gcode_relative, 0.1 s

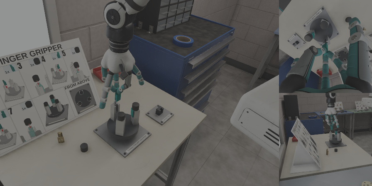R 525 259 193, 0 0 -100, 97 22 0, 4, tips 0 -9 146, 94 -31 144, 6 8 146, -6 8 146, -92 -30 144. Base. Camera 45 566 616, 61 -52 -60, -59 -80 9

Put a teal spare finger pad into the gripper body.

G91 G1 X0.0 Y0.3 Z-3.1 A-0.7 B0.3 C-0.5 S18.0
M100 (little) 2.7 1.0 1.1
